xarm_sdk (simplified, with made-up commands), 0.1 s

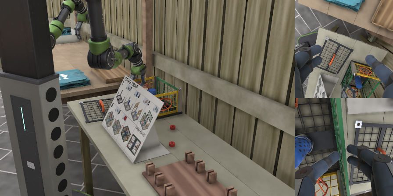R 474 -174 925, -18 9 -98, -82 54 20, 12, tips 0 -16 145, 12 14 147, -12 13 147. L 555 231 1183, 0 0 -100, 94 -34 0, 79, tips 0 49 146, 12 -48 147, -12 -48 147. Base. Camera -1006 -1081 1582, 81 45 -38, 49 -87 0
right.set_servo_cartesian([474.3, -174.5, 924.6, 168.4, -1.2, -123.4])
right.set_gripper_position(81)
right.move_thumb(0.0, -15.6, 145.0)
right.move_index(11.5, 13.7, 146.8)
right.move_middle(-11.5, 13.2, 146.5)
left.set_servo_cartesian([554.5, 231.0, 1183.1, 179.9, 0.0, 69.9])
left.set_gripper_position(535)
left.move_thumb(0.0, 48.9, 145.8)
left.move_index(11.5, -47.5, 146.6)
left.move_middle(-11.5, -47.6, 146.8)
base.move(0.0, 0.0, 0.0)

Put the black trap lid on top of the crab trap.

right.set_servo_cartesian([474.3, -174.3, 930.9, 168.4, -1.2, -123.4])
right.set_gripper_position(166)
right.move_thumb(0.0, -24.6, 145.0)
right.move_index(11.5, 22.7, 146.8)
right.move_middle(-11.5, 23.2, 146.5)
left.set_servo_cartesian([554.4, 230.9, 1183.3, 179.9, 0.0, 69.9])
left.set_gripper_position(537)
left.move_thumb(0.0, 49.1, 145.8)
left.move_index(11.5, -47.8, 146.6)
left.move_middle(-11.5, -48.0, 146.8)
